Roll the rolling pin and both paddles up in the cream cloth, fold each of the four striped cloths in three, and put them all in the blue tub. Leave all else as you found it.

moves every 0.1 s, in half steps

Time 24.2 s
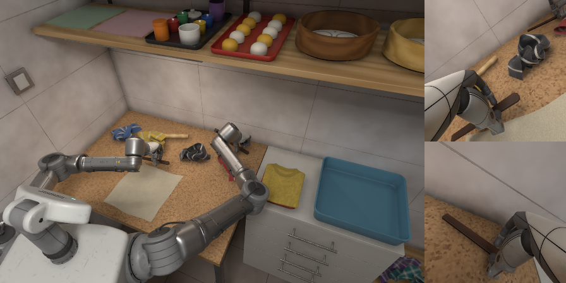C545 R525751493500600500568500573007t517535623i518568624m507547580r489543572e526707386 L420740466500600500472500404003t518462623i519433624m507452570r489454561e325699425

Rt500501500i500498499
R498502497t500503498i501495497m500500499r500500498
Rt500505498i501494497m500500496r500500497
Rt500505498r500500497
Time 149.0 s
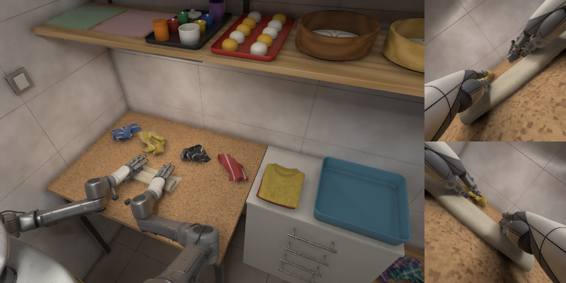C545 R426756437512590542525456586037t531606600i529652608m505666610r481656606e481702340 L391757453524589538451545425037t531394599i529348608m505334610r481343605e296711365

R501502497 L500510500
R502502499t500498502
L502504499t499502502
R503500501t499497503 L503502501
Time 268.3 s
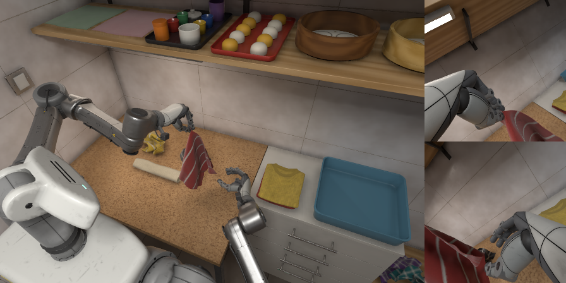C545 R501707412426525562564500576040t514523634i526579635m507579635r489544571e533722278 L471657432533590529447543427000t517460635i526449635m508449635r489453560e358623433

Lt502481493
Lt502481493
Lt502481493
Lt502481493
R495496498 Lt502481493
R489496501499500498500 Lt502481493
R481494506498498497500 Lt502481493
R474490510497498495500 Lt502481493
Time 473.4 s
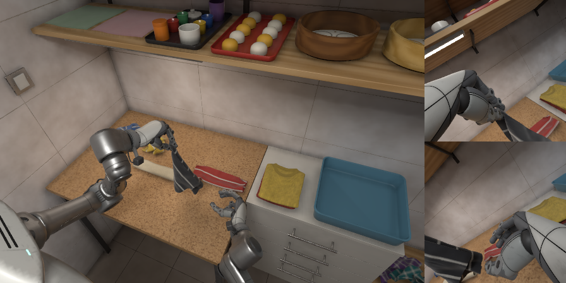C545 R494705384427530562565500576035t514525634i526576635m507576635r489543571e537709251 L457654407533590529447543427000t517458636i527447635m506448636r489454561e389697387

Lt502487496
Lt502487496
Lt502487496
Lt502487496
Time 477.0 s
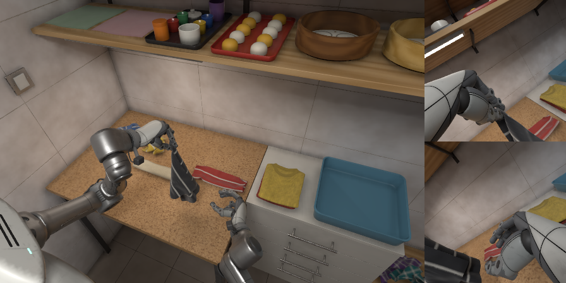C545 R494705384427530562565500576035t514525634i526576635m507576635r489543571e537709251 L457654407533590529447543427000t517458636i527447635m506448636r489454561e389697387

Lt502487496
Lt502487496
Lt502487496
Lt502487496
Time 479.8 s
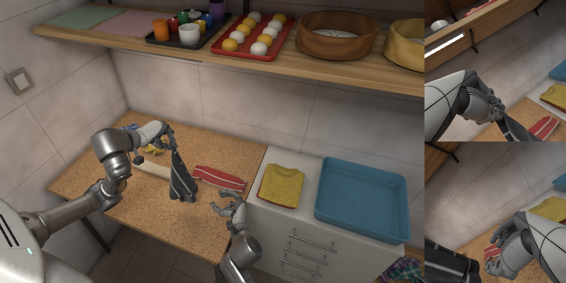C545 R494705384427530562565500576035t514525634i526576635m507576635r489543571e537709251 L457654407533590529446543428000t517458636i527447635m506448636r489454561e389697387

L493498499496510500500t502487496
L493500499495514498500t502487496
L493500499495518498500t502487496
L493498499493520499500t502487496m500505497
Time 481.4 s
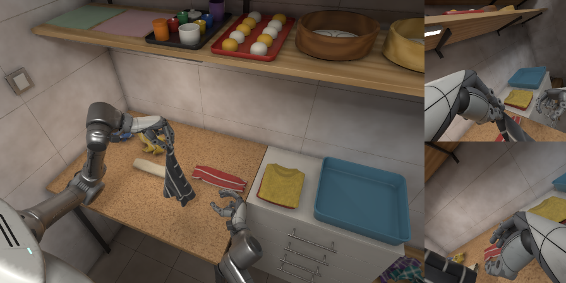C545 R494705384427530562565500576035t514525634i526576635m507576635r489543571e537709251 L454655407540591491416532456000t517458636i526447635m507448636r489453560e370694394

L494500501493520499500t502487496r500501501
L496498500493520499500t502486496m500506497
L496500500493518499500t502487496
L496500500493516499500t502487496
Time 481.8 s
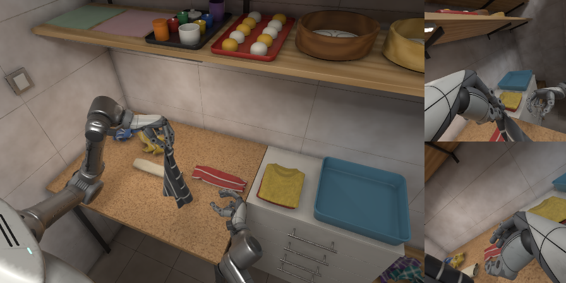C545 R494705384427530562565500576035t514525634i526576635m507576635r489543571e537709251 L454655407538591482411531466000t517458636i527447635m507447636r489454561e370693395

L496498500495512498500t502487496
L496498500497510499500t502487496
Lt502487496
L497498499498502501500t502487496
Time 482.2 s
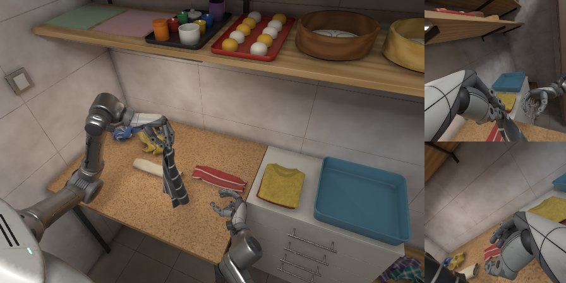C545 R494705384427530562565500576035t514525634i526576635m507576635r489543571e537709251 L453656407537590476409530473000t517458636i527447635m507447637r489454561e369693395

Lt502487496
Lt502487496
Lt502487496
Lt502487496
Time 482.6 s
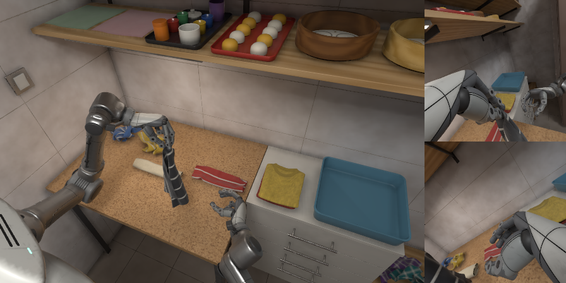C545 R494705384427530562565500576035t514525634i526576635m507576635r489543571e537709251 L453655407536590475408529473000t517458636i527447635m507447637r489454561e370692395

Lt502487496
Lt502487496
Lt502487496
Lt502487496
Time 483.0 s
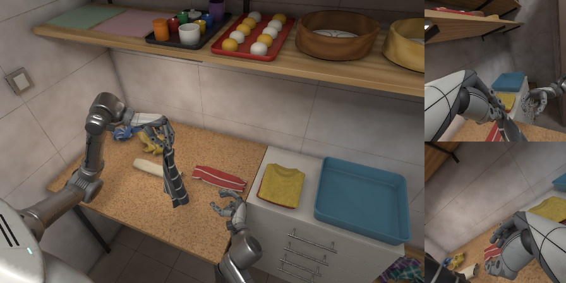C545 R494705384427530562565500576035t514525634i526576635m507576635r489543571e537709251 L453655407536590475408529473000t517458636i527447635m507447637r489454561e370692395

Lt502487496
Lt502487496
Lt502487496
Lt502487496
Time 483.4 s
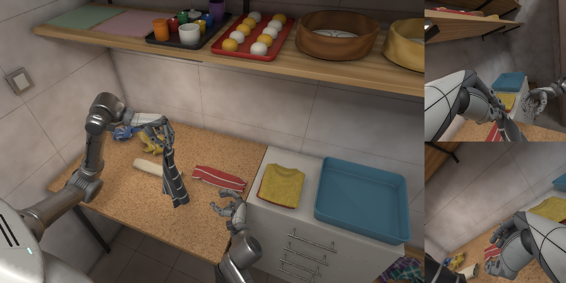C545 R494705384427530562565500576035t514525634i526576635m507576635r489543571e537709251 L453655407536590475408529473000t517458636i527447635m507447637r489454561e370692395

Lt502487496
Lt502487496
Lt502487496
Lt502487496
Lt502487496
Lt502487496
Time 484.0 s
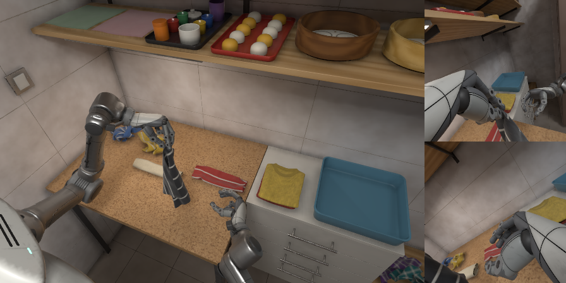C545 R494705384427530562565500576035t514525634i526576635m507576635r489543571e537709251 L453655407536590475408529473000t517458636i527447635m507447637r489454561e370692395

Lt502487496
Lt502487496
Lt502487496
Lt502487496
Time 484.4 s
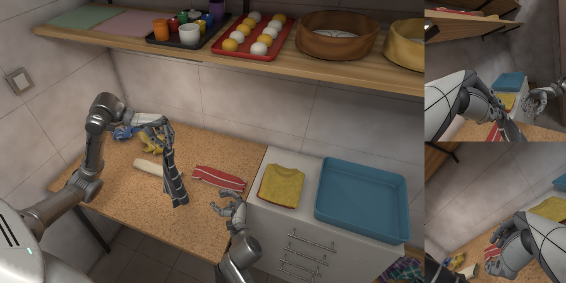C545 R494705384427530562565500576035t514525634i526576635m507576635r489543571e537709251 L453655407536590475408529473000t517458636i527447635m507447637r489454561e370692395

Lt502487496
Lt502487496
Lt502487496
Lt502487496
R495498498t500502500i500499500m500498500 Lt502487496
R481496495501500502500t501505500i500496500m500495500 Lt502487496
R465494490502500503500i500496500 Lt502487496
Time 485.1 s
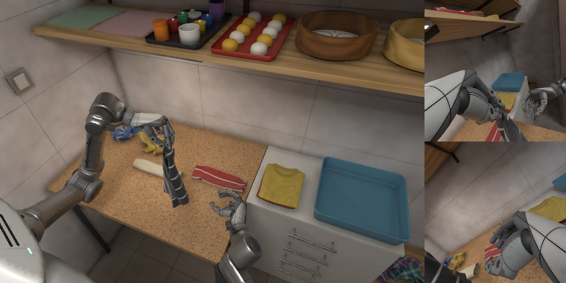C545 R492705384427529562565500576032t515527634i526575635m507574635r489543571e536710251 L453655407536590475408529473000t517458636i527447635m507447637r489454561e370692395

R446492487504500502500i500496500m500496500 Lt502487496
R435492486505500504500t500504499i499498500 Lt502487496
R429492485505500504500t500501500i500499500 Lt502487496
R428492486506498506500t500503500i500499500m500498500 Lt502487496
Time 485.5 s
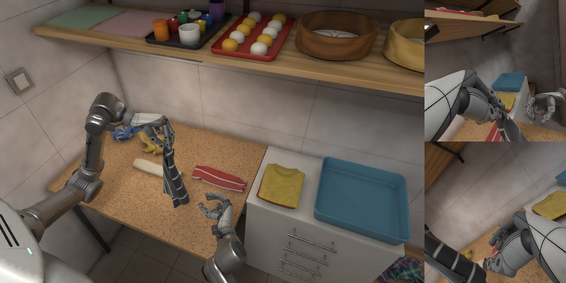C545 R480704381427526563565500576023t515531634i525571635m507571635r489543571e527719251 L453655407536590475408529473000t517458636i527447635m507447637r489454561e370692395

R430494489505498504500t500508498i500496499m500496498r500500498e449536511 Lt502487496
R433496492505498504500t500499500i500499500m500501500r500500501e451532511 Lt502487496
R440496495r500500501e453530515 Lt502487496
R444496499502500503500i500502501e455528518 Lt502487496
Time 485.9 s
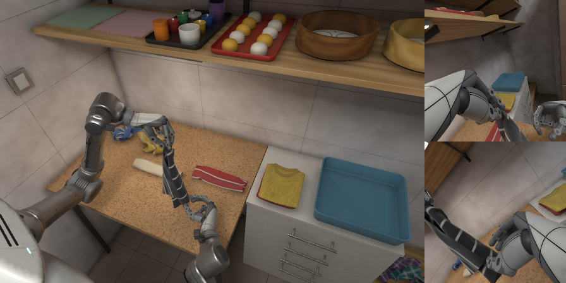C545 R467703380426522563565500576021t516533634i526569635m507570635r489543571e516726253 L453656407536590475408529473000t517458636i527447635m507447637r489454561e369692395

R450496505502500503500 Lt502487496
R457498509 Lt502487496
R461500513 Lt502487496
R467502514 Lt502487496
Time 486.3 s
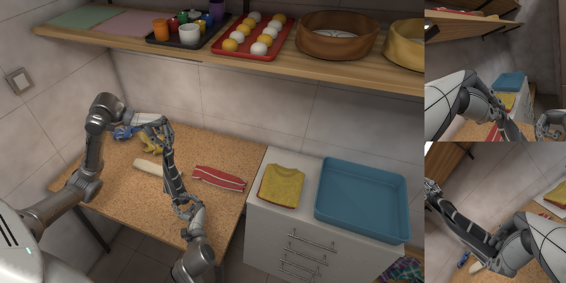C545 R458702382425520563565500576024t515531634i526571636m507571635r489544571e508731257 L453655407536590475408529473000t517458636i527447635m507447637r489454561e370692395

R470502517 Lt502487496
R472504516 Lt502487496
R478506517 Lt502487496
R484506516 Lt502487496
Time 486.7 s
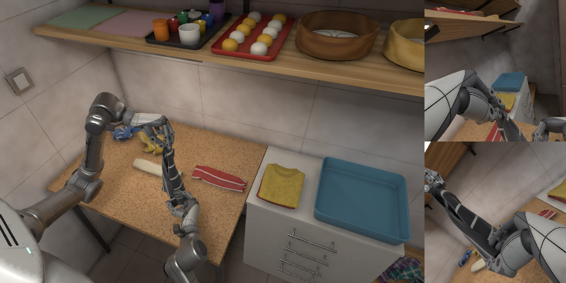C545 R452703386425520563565500576024t515531634i526571636m507571635r489544571e502733262 L453655407536590475408529473000t517458636i527447635m507447637r489454561e370692395

R490504515e499500519 Lt502487496
R494502510e502498515 Lt502487496
Lt502487496
Lt502487496
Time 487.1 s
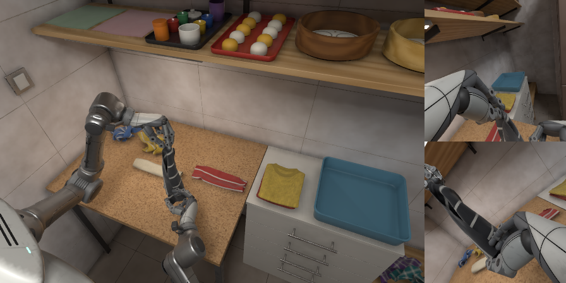C545 R451704389425520563565500576024t515531634i526571636m507571635r489544571e502733264 L453656407536590475408529473000t517458636i527447635m507447637r489454561e369692395

Lt502487496
Lt502487496
Lt502487496
Lt502487496
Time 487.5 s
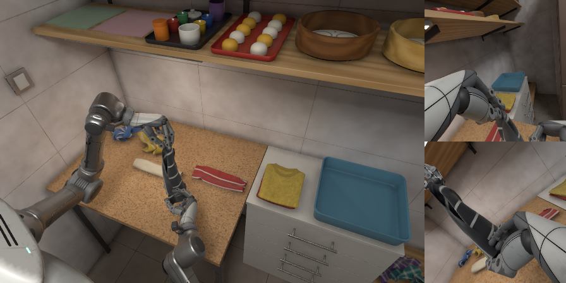C545 R451704388425520563565500576024t515531634i526571636m507571635r489544571e502733264 L453655407536590475408529473000t517458636i527447635m507447637r489454561e369692395

Lt502487496
Lt502487496
Lt502487496
Lt502487496
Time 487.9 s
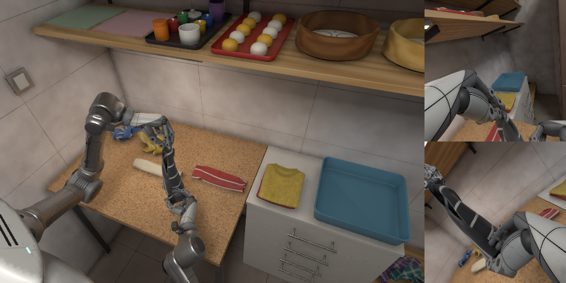C545 R451704388425520563565500576024t515531634i526571636m507571635r489544571e502733264 L453655407536590475408529473000t517458636i527447635m507447637r489454561e369692395

Lt502487496
Lt502487496
Lt502487496
Lt502487496
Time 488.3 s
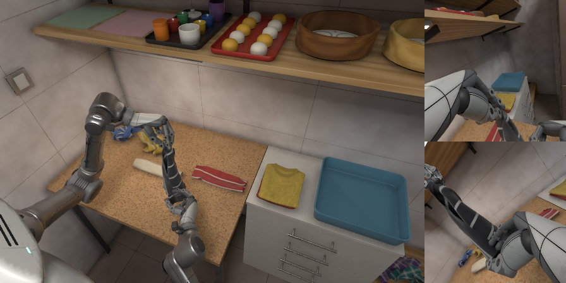C545 R451704388425520563565500576024t515531634i526571636m507571635r489544571e502733264 L453655407536590475408529473000t517458636i527447635m507447637r489454561e369692395

Lt502487496
Lt502487496
Lt502487496
Lt502487496
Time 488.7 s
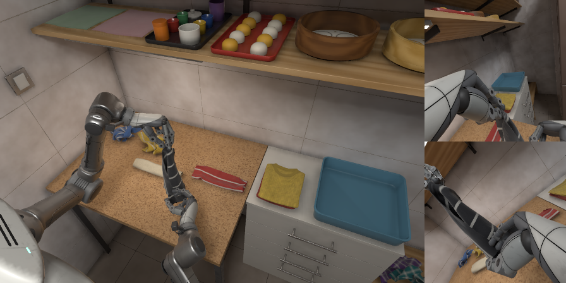C545 R451704388425520563565500576024t515531634i526571636m507571635r489544571e502733264 L453655407536590475408529473000t517458636i527447635m507447637r489454561e369692395

Lt502487496
Lt502487496
Rt500498500i500501500m500501500 Lt502487496
R505498497500498500500t499496500i500504500m500504500 L499500498499500498500t502487496
R513498495500496500500 L499500498494498497500t502487496
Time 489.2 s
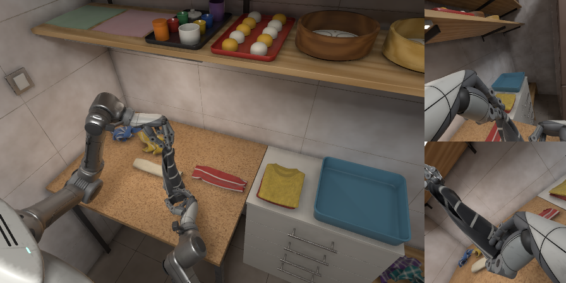C545 R451704388425520563564500577029t515528634i526573636m507573635r489544571e502733264 L453656407537589474409530472000t517458636i527447635m507447637r489454561e369693395

R526498490500492500500 L499500498488496495500t502487496
R536500486500490500500 L499500498485496494500t502487496
R539498485500488500500 L500500500484496493500t502487496
R539498485500488500500 L500500500482494492500t502487496
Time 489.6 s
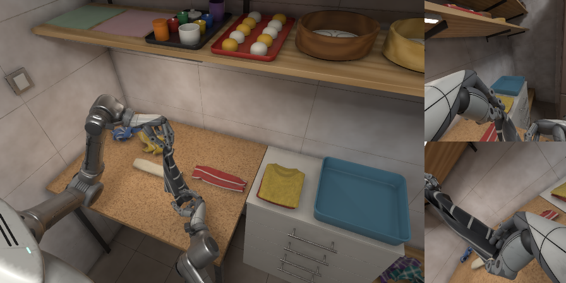C545 R458704386420520557558500581032t515527634i526575636m507575635r489544571e513728261 L453656407542584466411531466000t517458636i527447635m507447637r489454561e370695393

R538496485500488500500 L499500498482494492500t502487496
R538498485502490499500 L497500499483494494500t502487496
R539498485502490499500 L497500499484496493500t502487496
R538500485500488500500 L497500499484496493500t502487496
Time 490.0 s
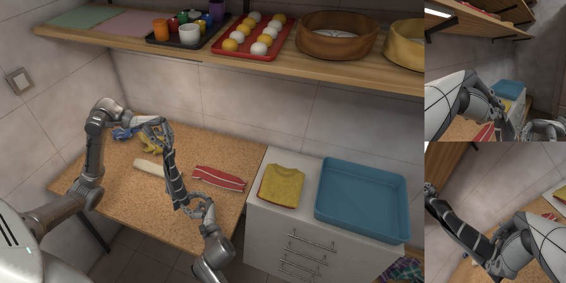C545 R466704383416520551552500586032t515527634i526575636m507575635r489544571e526720257 L453656407547577458414530459000t517458636i527447635m507447637r489454561e370699391

R531498489500490500500 L499500498485496494500t502487496
R521498493500494500500 L498500501488496495500t502487496
R510498494500496500500 Lt502487496
Lt502487496
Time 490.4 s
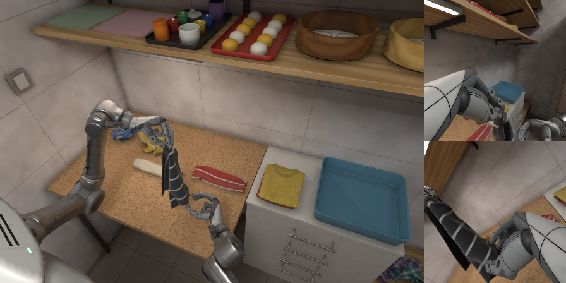C545 R470704381414520547548500588032t515527634i526575636m507575635r489544571e534713256 L453656407550573454416530455000t517458636i527447635m507447637r489454561e370701389

Lt502487496
Lt502487496
Lt502487496
Lt502487496
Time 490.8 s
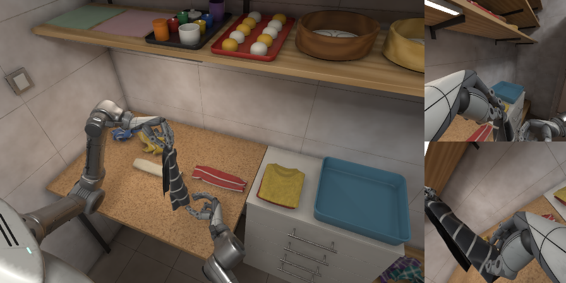C545 R470704381414520547548500588032t515527634i526575636m507575635r489544571e534713256 L453656407550573454416530455000t517458636i527447635m507447637r489454561e370701389

Lt502487496
Lt502487496
Lt502487496
Lt502487496
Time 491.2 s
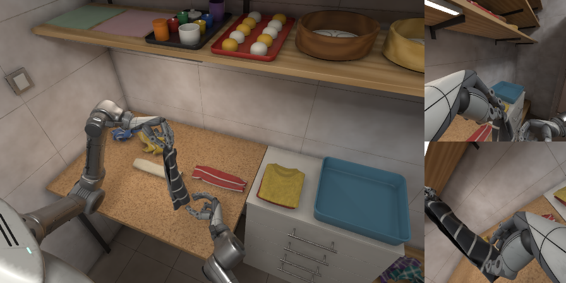C545 R470704381414520547548500588032t515527634i526575636m507575635r489544571e534713256 L453656407550573454416530455000t517458636i527447635m507447637r489454561e370701389

Lt502487496
Lt502487496
Lt502487496
Lt502487496
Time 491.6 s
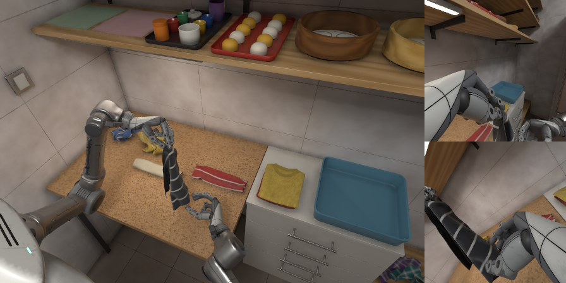C545 R470704381414520547548500588032t515527634i526575636m507575635r489544571e534713256 L453656407550573454416530455000t517458636i527447635m507447637r489454561e370701389

Lt502487496
Lt502487496
Lt502487496
Lt502487496
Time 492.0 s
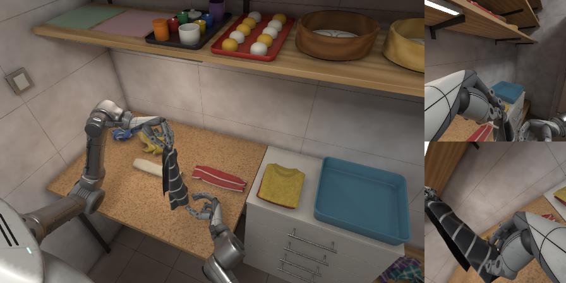C545 R470704381414520547548500588032t515527634i526575636m507575635r489544571e534713256 L453656407550573454416530455000t517458636i527447635m507447637r489454561e370701389

Lt502487496
Lt502487496
Lt502487496
Lt502487496
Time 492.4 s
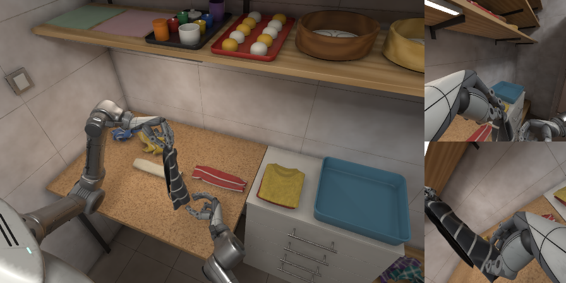C545 R470704381414520547548500588032t515527634i526575636m507575635r489544571e534713256 L453656407550573454416530455000t517458636i527447635m507447637r489454561e370701389

Lt502487496
Lt502487496
Lt502487496
Lt502487496
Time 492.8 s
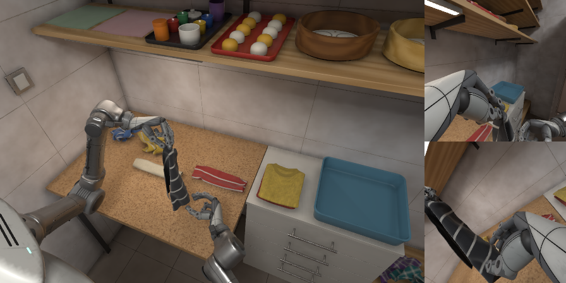C545 R470704381414520547548500588032t515527634i526575636m507575635r489544571e534713256 L453656407550573454416530455000t517458636i527447635m507447637r489454561e370701389

Lt502487496
Lt502487496
Lt502487496
Lt502487496
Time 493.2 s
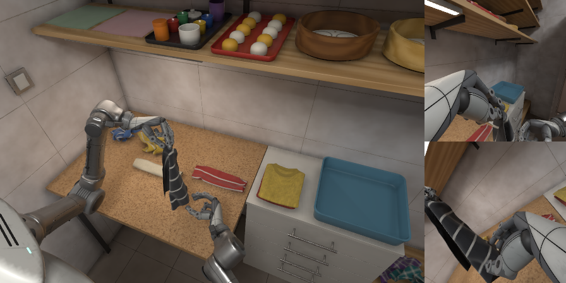C545 R470704381414520547548500588032t515527634i526575636m507575635r489544571e534713256 L453656407550573454416530455000t517458636i527447635m507447637r489454561e370701389

Lt502487496
Lt502487496
Lt502487496
Lt502487496
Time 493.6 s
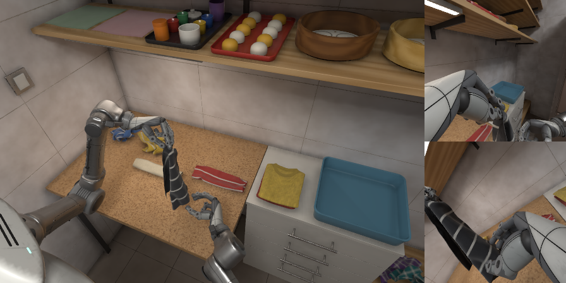C545 R470704381414520547548500588032t515527634i526575636m507575635r489544571e534713256 L453656407550573454416530455000t517458636i527447635m507447637r489454561e370701389

Lt502487496
Lt502487496
Lt502487496
Lt502487496
